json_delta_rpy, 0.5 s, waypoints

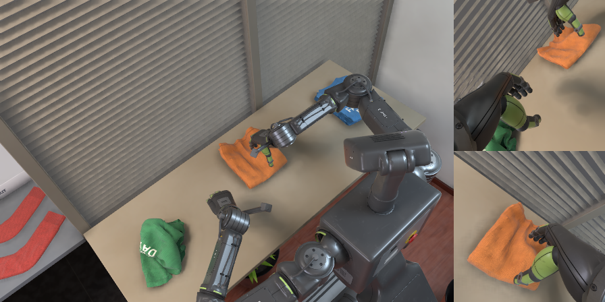R 487 0 75, -1 1 -100, 100 -8 -1, 88, tips 15 -4 125, 21 99 126, 4 99 125, -12 99 122, -28 99 105. L 377 251 114, 19 0 -98, -92 35 -17, 51, tips 15 -14 124, 21 -80 125, 4 -80 126, -13 -80 122, -28 -82 109. Base. Camera -213 561 1290, 52 -31 -79, -63 -77 -12

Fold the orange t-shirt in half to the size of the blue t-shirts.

{"right": {"position": {"x": -10.2, "y": -1.0, "z": 6.0}, "rotation": {"roll": 0.2, "pitch": -0.1, "yaw": 20.8}, "grip": 0.83, "thumb": {"thumb_x": 0.2, "thumb_y": 5.8, "thumb_z": 0.0}, "index": {"index_x": 0.0, "index_y": -4.1, "index_z": 0.0}, "middle": {"middle_x": -0.1, "middle_y": -3.2, "middle_z": 0.0}, "ring": {"ring_x": -0.1, "ring_y": -4.0, "ring_z": 0.0}, "little": {"little_x": -0.4, "little_y": -1.0, "little_z": 0.3}}, "left": {"position": {"x": -0.3, "y": 0.9, "z": -0.3}, "rotation": {"roll": -0.4, "pitch": 0.1, "yaw": 0.7}, "thumb": {"thumb_x": -0.2, "thumb_y": -0.5, "thumb_z": 0.0}, "index": {"index_x": -0.1, "index_y": 0.4, "index_z": 0.0}, "middle": {"middle_x": 0.0, "middle_y": 0.1, "middle_z": 0.0}, "ring": {"ring_x": 0.1, "ring_y": 0.6, "ring_z": 0.0}, "little": {"little_x": 0.1, "little_y": 0.0, "little_z": 0.0}}, "base": {"forward": -0.3, "left": 0.0, "turn_left": 0.0}}
